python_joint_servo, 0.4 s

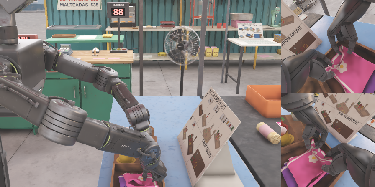R joints 81 41 -113 82 106 -31 11, 535 -141 61, -36 25 -90, 86 46 -22, 15, tips 13 26 104, 21 53 106, 5 54 105, -8 34 54, -18 33 48. L joints 69 9 -93 73 56 -62 65, 530 -67 61, -30 -7 -95, -94 19 29, 14, tips 13 -26 105, 20 -53 106, 5 -52 105, -8 -34 52, -18 -33 47. Torso joints 818. Base. Camera 491 -1068 670, 2 95 -31, 100 -2 0
right.servo_j([1.406, 0.715, -1.975, 1.435, 1.857, -0.548, 0.188])
right.gripper.move(0.015)
right.move_thumb(0.013, 0.026, 0.104)
right.move_index(0.021, 0.053, 0.106)
right.move_middle(0.005, 0.054, 0.105)
right.move_ring(-0.008, 0.034, 0.054)
right.move_little(-0.018, 0.033, 0.048)
left.servo_j([1.197, 0.151, -1.620, 1.282, 0.974, -1.090, 1.128])
left.gripper.move(0.014)
left.move_thumb(0.013, -0.026, 0.105)
left.move_index(0.020, -0.053, 0.106)
left.move_middle(0.005, -0.052, 0.105)
left.move_ring(-0.008, -0.034, 0.052)
left.move_little(-0.018, -0.033, 0.047)
torso.move(0.818)
base.move(0.000, 0.000, 0.000)

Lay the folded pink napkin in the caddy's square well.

right.servo_j([1.449, 0.761, -2.003, 1.527, 1.778, -0.488, 0.250])
right.gripper.move(0.022)
right.move_thumb(0.013, 0.022, 0.104)
right.move_index(0.020, 0.057, 0.105)
right.move_middle(0.005, 0.057, 0.105)
right.move_ring(-0.008, 0.034, 0.055)
right.move_little(-0.017, 0.033, 0.049)
left.servo_j([1.233, 0.175, -1.651, 1.376, 0.916, -1.105, 1.200])
left.gripper.move(0.023)
left.move_thumb(0.013, -0.021, 0.104)
left.move_index(0.020, -0.057, 0.105)
left.move_middle(0.006, -0.058, 0.105)
left.move_ring(-0.009, -0.034, 0.055)
left.move_little(-0.018, -0.034, 0.048)
